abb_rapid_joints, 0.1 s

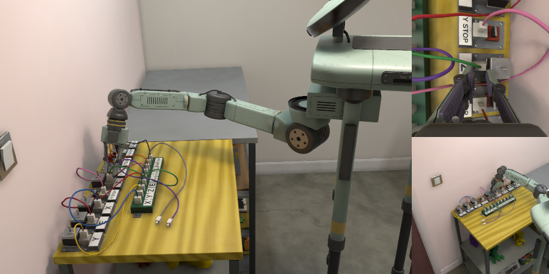R joints 24 94 -78 66 102 -85 -67, 868 181 62, 7 38 -92, 94 29 19, 19. Torso joints 610. Base. Camera 128 1279 754, 30 -86 -42, -95 -31 -5
MoveAbsJ [24.5,93.7,-77.7,65.7,102.3,-85.0,-66.8], vmax, fine, tool0;
g_MoveTo 18.8;
Set_torso [610.1];
Set_base [0.0,0.0,0.0];

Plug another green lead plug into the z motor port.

MoveAbsJ [24.8,92.1,-78.0,65.2,102.8,-83.8,-67.4], vmax, fine, tool0;
g_MoveTo 0.0;
Set_base [0.0,0.1,0.0];
